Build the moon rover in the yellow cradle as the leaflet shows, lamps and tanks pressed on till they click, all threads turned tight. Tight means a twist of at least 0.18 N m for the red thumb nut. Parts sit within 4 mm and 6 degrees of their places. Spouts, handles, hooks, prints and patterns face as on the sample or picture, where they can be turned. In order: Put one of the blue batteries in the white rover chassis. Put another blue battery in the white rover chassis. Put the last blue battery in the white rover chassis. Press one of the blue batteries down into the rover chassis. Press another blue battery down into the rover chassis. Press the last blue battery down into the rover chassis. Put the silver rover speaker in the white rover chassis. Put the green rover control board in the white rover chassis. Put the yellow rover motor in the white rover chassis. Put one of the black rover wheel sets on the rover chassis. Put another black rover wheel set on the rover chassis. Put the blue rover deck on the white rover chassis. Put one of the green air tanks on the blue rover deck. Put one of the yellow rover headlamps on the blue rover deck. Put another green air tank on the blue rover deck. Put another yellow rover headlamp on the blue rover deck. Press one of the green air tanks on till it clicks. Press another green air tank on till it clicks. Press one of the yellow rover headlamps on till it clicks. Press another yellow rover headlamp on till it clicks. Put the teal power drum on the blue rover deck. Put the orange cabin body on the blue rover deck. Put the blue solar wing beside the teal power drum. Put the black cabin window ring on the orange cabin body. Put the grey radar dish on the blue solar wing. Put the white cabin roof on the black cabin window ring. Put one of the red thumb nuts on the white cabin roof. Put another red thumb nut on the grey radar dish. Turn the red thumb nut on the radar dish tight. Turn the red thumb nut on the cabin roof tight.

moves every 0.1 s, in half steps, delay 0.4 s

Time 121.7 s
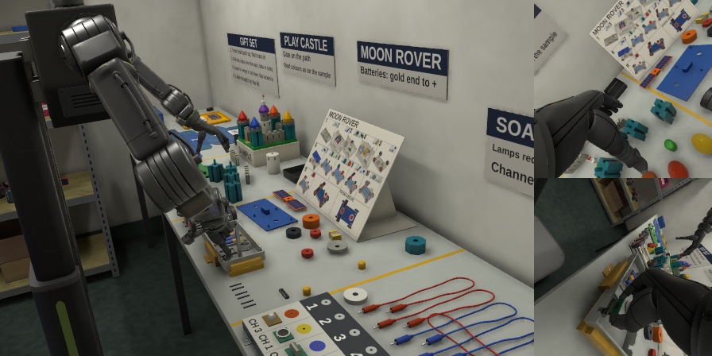C520 R458655534535593512460504592015t513519604i512558605m505538553r491536547l482535543e452572446 L440626656500600500402500479080t513510603i518411604m503410605r489410602l476412586e364531665

R498514500504500499500
R498516500
R498512500
R498506498
hold
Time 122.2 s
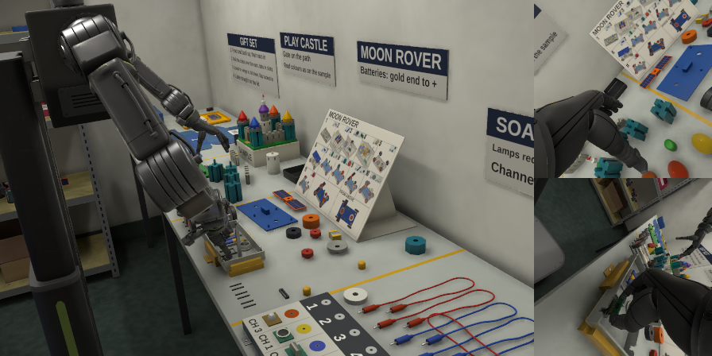C520 R457656534535593512460503592015t513519604i512558605m505538553r491536547l482535543e452572446 L440626656500600500402500479080t513510603i518411604m503410605r489410602l476412586e364531665

hold
R500500498t500507499i501494499
Rt500502500i501498500
Rt500499500i500501500
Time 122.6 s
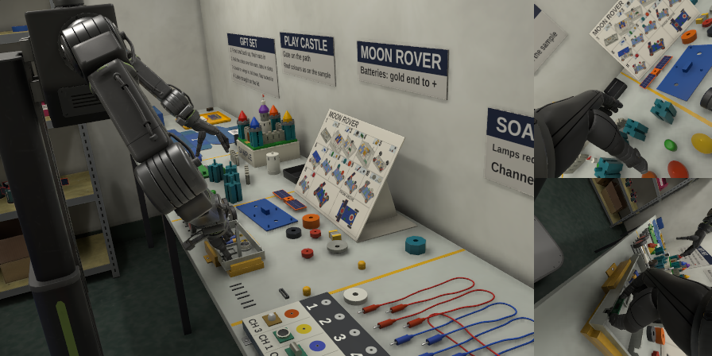C520 R457658534535593513460502592015t513519604i512557605m505538553r491536547l482535543e452573447 L440626656500600500402500479080t513510603i518411604m503410605r489410602l476412586e364531665

Rt500499500i500501500
Rt500498500i499502500
Rt500498500i500502500
Ri500502500
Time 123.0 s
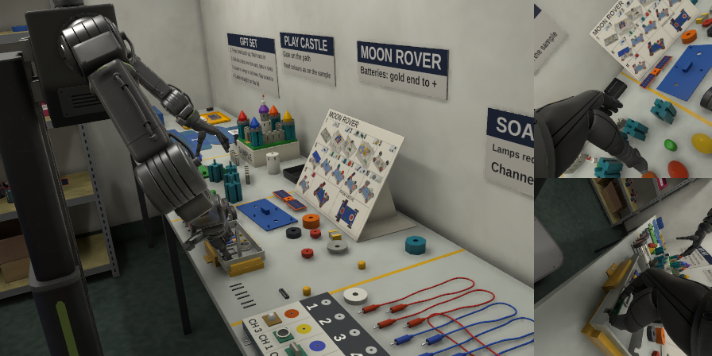C520 R457658534535593513460502592017t512518604i513558606m505538553r491536547l482535543e452573447 L439626656500600500402500479080t513510603i518411604m503410605r489410602l476412586e364531665

Ri500502500
hold
Ri500502500
hold
